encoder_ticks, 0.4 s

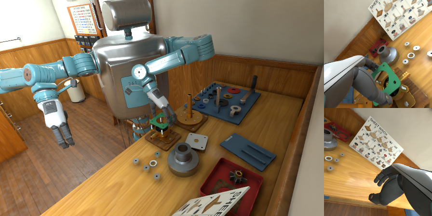R joints 128 87 -107 130 -106 73 -135, 437 -360 1043, 0 0 -100, 100 -1 0, 33, tips 15 23 125, 24 71 125, 7 71 125. L joints 108 3 -102 116 68 -103 134, 401 -3 957, 0 3 -100, -92 -38 -1, 86, tips 15 1 124, 24 -100 126, 6 -100 125. Torso joints 277. Base. Camera 959 -231 1397, -78 33 -54, 44 89 -9
3510,3042,834,3526,840,2873,516,33,15,23,125,24,71,125,7,71,125,3279,2079,887,3369,2822,874,3575,86,15,1,124,24,-100,126,6,-100,125,277,0,0,2048

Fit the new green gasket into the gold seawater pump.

3510,3042,834,3526,841,2872,516,34,15,23,125,24,71,125,7,71,125,3269,2066,882,3365,2817,873,3586,71,15,-6,125,24,-96,126,6,-96,125,277,0,0,2048
